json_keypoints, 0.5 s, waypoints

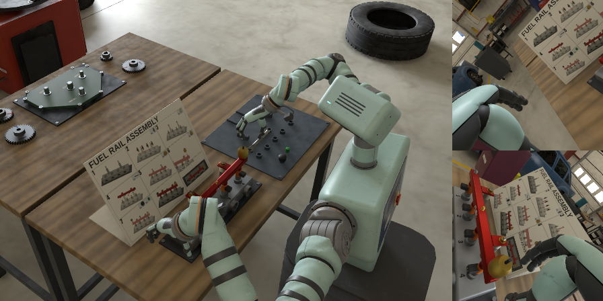R 414 -104 214, 2 1 -100, 84 54 2, 42, tips 13 12 104, 20 66 105, 5 66 105. L 359 426 272, 0 0 -100, -100 0 0, 81, tips 13 10 103, 18 -89 104, 3 -89 105. Base. Camera -67 970 1170, 35 -67 -66, -87 -49 3
{"right": {"points": [412.2, -105.7, 334.1, 388.4, -120.8, 213.5, 440.4, -87.9, 214.7], "thumb": [12.8, 12.3, 104.3], "index": [20.1, 66.4, 105.3], "middle": [5.3, 66.4, 105.3]}, "left": {"points": [359.6, 426.8, 392.2, 309.0, 426.4, 272.3, 409.6, 426.3, 272.1], "thumb": [12.7, 10.3, 103.3], "index": [17.8, -89.0, 104.3], "middle": [3.4, -89.5, 105.3]}, "base": [0.0, 0.0, 0.000]}

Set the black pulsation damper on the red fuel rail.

{"right": {"points": [362.5, -247.9, 221.3, 347.4, -274.4, 101.2, 377.8, -220.8, 101.4], "thumb": [12.9, 12.0, 104.3], "index": [20.0, 66.6, 105.3], "middle": [5.2, 66.4, 105.3]}, "left": {"points": [359.1, 424.5, 393.2, 308.5, 424.3, 273.3, 409.1, 424.2, 273.1]}, "base": [-0.1, 0.0, 0.000]}
